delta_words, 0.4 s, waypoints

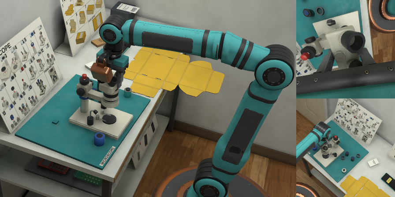R -47 936 1261, 0 100 0, 92 0 -39, 56. Camera 1158, 6 62 78, 100 -10 0

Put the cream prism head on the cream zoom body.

R down 6 tipaway 0 close 10
